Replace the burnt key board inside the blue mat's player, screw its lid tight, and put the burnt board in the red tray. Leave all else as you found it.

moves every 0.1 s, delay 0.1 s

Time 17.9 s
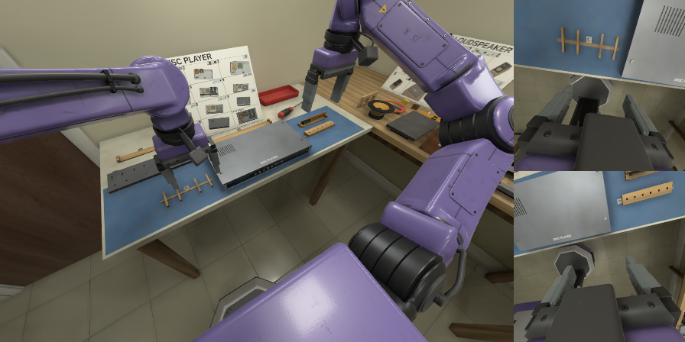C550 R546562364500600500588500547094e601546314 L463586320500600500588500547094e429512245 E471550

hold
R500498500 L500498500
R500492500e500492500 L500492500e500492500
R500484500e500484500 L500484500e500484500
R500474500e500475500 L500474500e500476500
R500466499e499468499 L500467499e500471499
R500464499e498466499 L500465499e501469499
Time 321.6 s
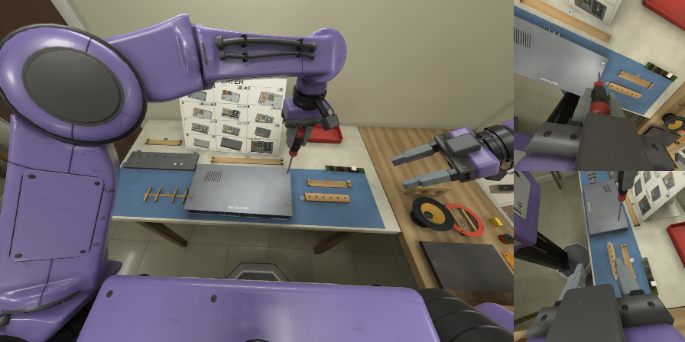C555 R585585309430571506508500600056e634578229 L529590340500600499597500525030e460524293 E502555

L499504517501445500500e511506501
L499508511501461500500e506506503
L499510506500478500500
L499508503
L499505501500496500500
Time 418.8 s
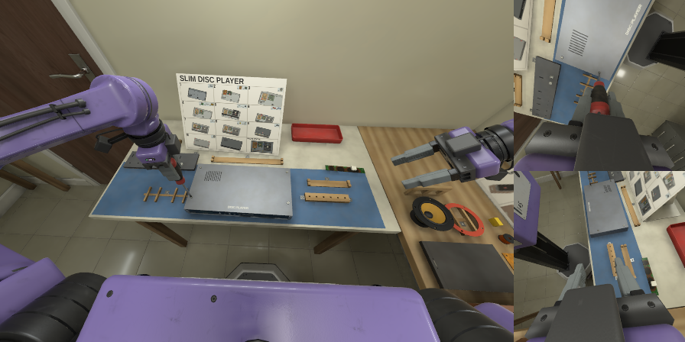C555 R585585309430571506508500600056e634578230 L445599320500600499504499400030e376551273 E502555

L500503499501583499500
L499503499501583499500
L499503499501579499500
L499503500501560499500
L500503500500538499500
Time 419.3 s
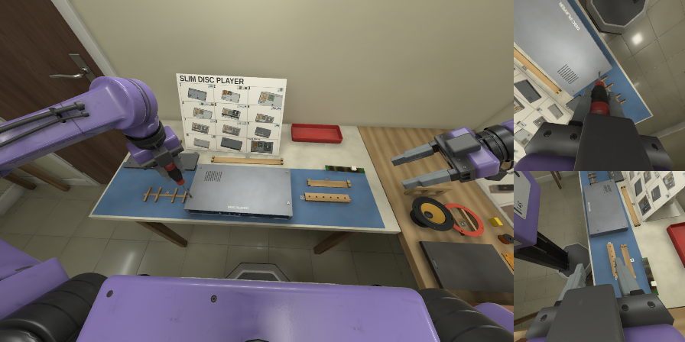C555 R585585309430571506508500600056e634578230 L444599319499600500417499445030e375555274 E502555

hold
hold
hold
hold
L500502500500501499500
L500500500500497499500
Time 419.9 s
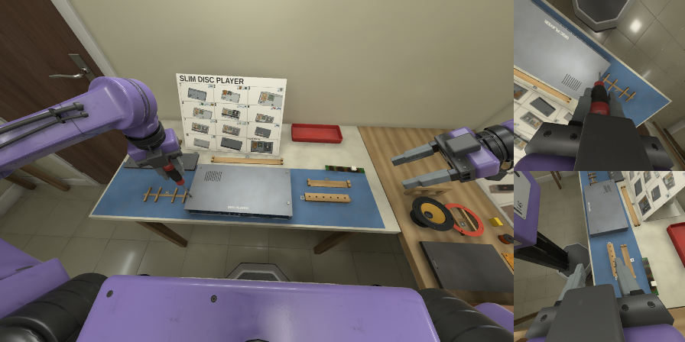C555 R585585309430571506508500600056e634578230 L444599319499600500407499463030e375556274 E502555

L501493500500493498500
L505486500500489498500
L515478499498480495500e505490505
L527476499497469492500e508487509
L542481499494455488500e511485513
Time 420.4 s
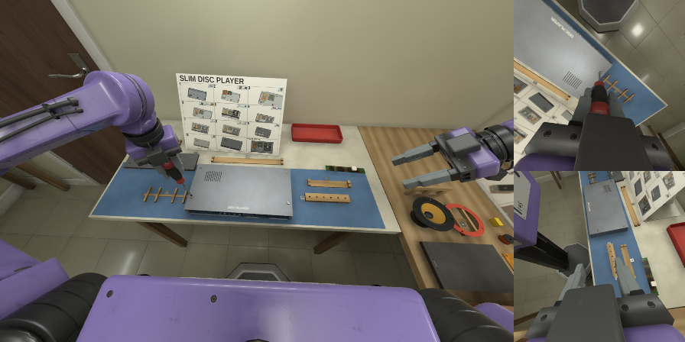C555 R585585309430571506508500600056e635578229 L446596319501600500411501454030e376555273 E502555

L554487500491443484500e513485515
L563492500488435482500
L566495500484432481500
R499500500 L568497499480431481500
R494500500 L568499499477432481500e517486516
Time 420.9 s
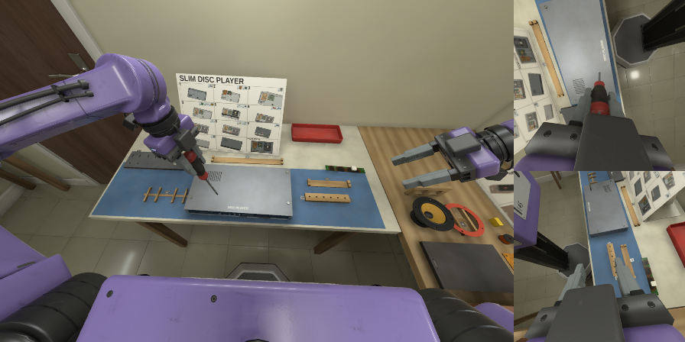C555 R585585309430571506508500600056e634578229 L462591319519598497455506411030e381548279 E502555

R480501502 L569501499473433482500e518487517
R462502505 L569502499469435482500e520487518
R440502508 L569504499465436482500e523487519
R422503510 L569505499462438482500e525486519
R410503510 L569507499460441483500e528486520
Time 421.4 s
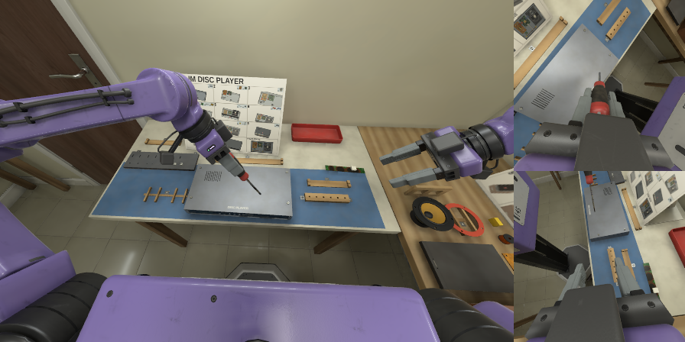C555 R576585311430571505508500600056e635576232 L490591318547588494545470416030e388543286 E502555

R405504510 L566507499460446484500e530486520
R406507510 L555506499465456486500
R411511509 L541505499473467489500
R421519507 L525503500483479493500
R433527505
